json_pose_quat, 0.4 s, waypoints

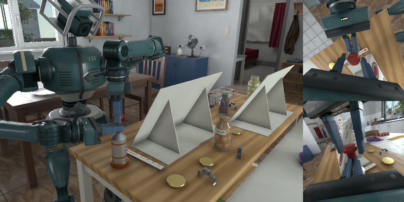R 524 26 139, 6 99 -10, 100 -6 0, 7. L 525 24 180, 0 0 -100, -88 47 0, 46. Base. Camera 1181 -225 457, -83 47 -31, 49 87 1
{"right": {"position": [0.524, 0.026, 0.139], "rotation": [0.462, -0.537, -0.509, -0.489], "gripper": 0.007}, "left": {"position": [0.525, 0.024, 0.180], "rotation": [0.001, -0.515, 0.857, -0.002], "gripper": 0.046}, "base": [0.000, 0.000, 0.000]}

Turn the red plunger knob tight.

{"right": {"gripper": 0.000}, "left": {"rotation": [0.000, -0.515, 0.857, -0.002], "gripper": 0.007}}
